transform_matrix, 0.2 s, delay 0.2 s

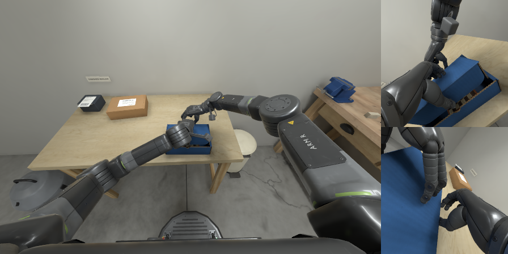R 595 -1 934, 5 24 -97, 17 96 24, 26, tips 16 26 124, 25 67 125, 6 67 125, -10 40 66, -21 39 60. L 479 -7 970, 21 -4 -98, -96 17 -21, 76, tips 14 1 125, 21 -90 126, 3 -90 126, -13 -94 122, -27 -94 107. Base. Head -1 48. Camera 73 -2 1480, 67 -1 -74, -2 -100 0
right matrix: -0.985 0.165 0.045 0.595 0.171 0.957 0.236 -0.001 -0.004 0.240 -0.971 0.934; gripper: 0.026; thumb: 0.016 0.026 0.124; index: 0.025 0.067 0.125; middle: 0.006 0.067 0.125; ring: -0.010 0.040 0.066; little: -0.021 0.039 0.060
left matrix: -0.172 -0.963 0.207 0.479 -0.985 0.167 -0.041 -0.007 0.005 -0.211 -0.977 0.970; gripper: 0.076; thumb: 0.014 0.001 0.125; index: 0.021 -0.090 0.126; middle: 0.003 -0.090 0.126; ring: -0.013 -0.094 0.122; little: -0.027 -0.094 0.107
base: 0.000 0.000 0.000
head: -0.018 0.837

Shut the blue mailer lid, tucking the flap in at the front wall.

right matrix: -0.985 0.165 0.044 0.593 0.171 0.956 0.237 0.000 -0.003 0.241 -0.971 0.933; gripper: 0.027; thumb: 0.018 0.026 0.124; index: 0.024 0.068 0.125; little: -0.022 0.039 0.060
left matrix: -0.172 -0.975 0.143 0.462 -0.985 0.170 -0.025 -0.007 0.000 -0.146 -0.989 0.959; gripper: 0.061; thumb: 0.013 -0.009 0.126; index: 0.021 -0.088 0.126; middle: 0.003 -0.089 0.125; ring: -0.012 -0.095 0.122; little: -0.028 -0.097 0.106
